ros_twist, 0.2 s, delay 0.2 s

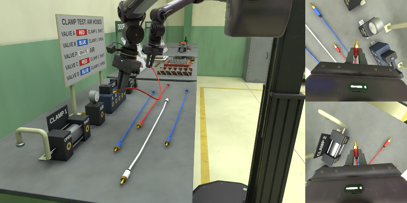R 518 -325 143, 26 -17 -95, -82 -56 -13, 14. L 521 184 141, 23 9 -97, 80 -58 14, 14. Base. Camera 241 1004 382, 18 -93 -32, -98 -19 0

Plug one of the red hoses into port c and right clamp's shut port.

right_twist: {linear: {x: -0.026, y: 0.129, z: -0.004}, angular: {x: 0.15, y: -0.05, z: 1.09}}
right_gripper: {position: 0.000}
left_twist: {linear: {x: -0.042, y: -0.249, z: -0.001}, angular: {x: -0.13, y: -0.03, z: -1.04}}
left_gripper: {position: 0.000}
cmd_vel: {linear: {x: 0.000, y: 0.000}, angular: {z: 0.00}}
